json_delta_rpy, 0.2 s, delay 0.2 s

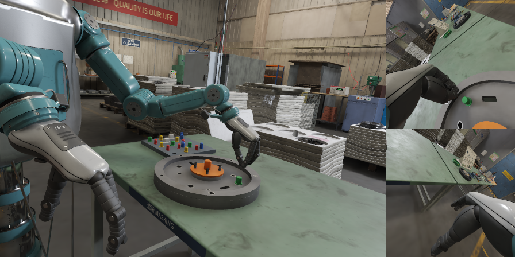R 473 -206 137, 0 0 -100, 100 0 0, 96, tips 15 -12 123, 21 106 124, 4 106 125. L 621 286 97, 4 1 -100, -99 12 -4, 0, tips 15 -42 124, 23 -50 125, 6 -51 125. Base. Camera 693 -434 342, -31 93 -21, 94 34 9

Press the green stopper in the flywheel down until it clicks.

{"left": {"position": {"x": 0.2, "y": 0.1, "z": -3.6}, "rotation": {"roll": -0.1, "pitch": 0.2, "yaw": 0.0}}}
